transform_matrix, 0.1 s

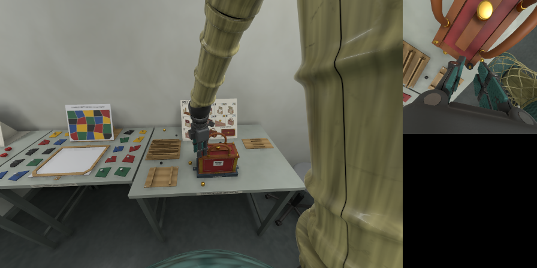R 598 -142 193, 0 -1 -100, -99 -17 0, 30. Base. Camera 134 -23 648, 78 -21 -59, -26 -97 0
matrix: 0.168 -0.986 0.004 0.598 -0.986 -0.168 -0.007 -0.142 0.008 -0.003 -1.000 0.193; gripper: 0.030
base: 0.000 0.000 0.000

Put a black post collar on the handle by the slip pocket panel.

matrix: 0.168 -0.986 0.003 0.603 -0.986 -0.168 -0.007 -0.134 0.008 -0.002 -1.000 0.211
